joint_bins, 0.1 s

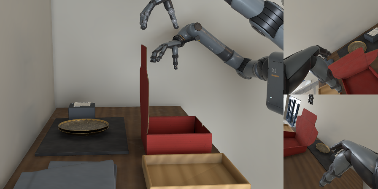R joints -18 79 51 106 114 -72 -12, 475 -465 276, 25 31 -92, 87 35 35, 96, tips 17 -13 122, 29 106 123, 6 107 125, -18 107 121. L joints 121 38 -66 49 -97 96 -142, 606 -7 453, 0 0 -100, -100 0 0, 96, tips 17 13 122, 29 -106 123, 6 -107 125, -18 -107 121. Torso joints 525. Base. Camera 915 1430 454, -16 -97 -17, -99 17 0

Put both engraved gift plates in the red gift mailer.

142 125 109 124 133 141 116 255 128 128 128 128 128 128 128 128 128 128 128 128 128 128 128 128 128 128 128 255 128 128 128 128 128 128 128 128 128 128 128 128 128 128 128 128
